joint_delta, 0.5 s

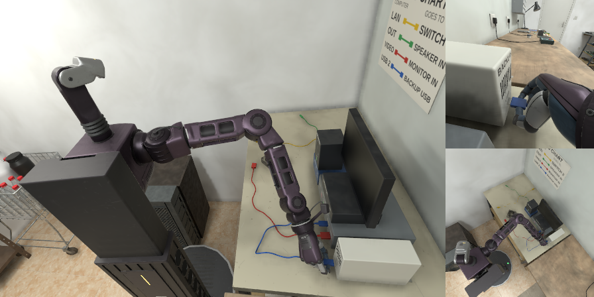R joints 98 75 122 90 -10 -5 -36, -184 -629 908, -16 -56 -81, -96 28 0, 4, tips 10 26 91, 15 48 93, 5 38 53, -8 37 47, -19 35 42. Torso joints 710. Base. Camera -499 -464 1632, 77 15 -62, 5 -98 -18

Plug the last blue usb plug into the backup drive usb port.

R502509503465496525498496t508524484i506475480m500500500l500500500
